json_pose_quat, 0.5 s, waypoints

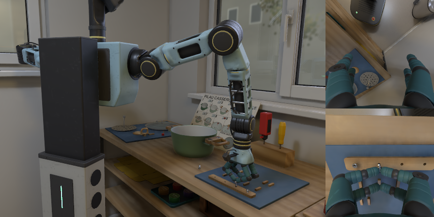R 142 -552 28, 0 0 -100, 48 88 0, 1, tips 19 -8 109, 19 9 109, -19 7 108, -19 -7 108. L 350 286 289, -1 0 -100, -30 95 0, 112, tips 19 66 131, 19 -66 131, -19 -66 131, -19 66 131. Base. Camera -799 -678 446, 89 42 -16, 42 -91 1
{"right": {"position": [0.142, -0.552, 0.028], "rotation": [0.000, 0.248, 0.969, -0.001], "gripper": 0.001, "thumb": [0.019, -0.008, 0.109], "index": [0.019, 0.009, 0.109], "middle": [-0.019, 0.007, 0.108], "ring": [-0.019, -0.007, 0.108]}, "left": {"position": [0.350, 0.286, 0.289], "rotation": [0.004, 0.153, -0.988, -0.001], "gripper": 0.112, "thumb": [0.019, 0.066, 0.131], "index": [0.019, -0.066, 0.131], "middle": [-0.019, -0.066, 0.131], "ring": [-0.019, 0.066, 0.131]}, "base": [0.000, 0.000, 0.000]}

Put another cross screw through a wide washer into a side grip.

{"right": {"position": [0.289, -0.484, 0.126], "rotation": [0.000, 0.118, 0.993, 0.002], "gripper": 0.000, "thumb": [0.019, -0.007, 0.108], "index": [0.019, 0.006, 0.107]}, "left": {"rotation": [0.003, 0.153, -0.988, 0.000]}}
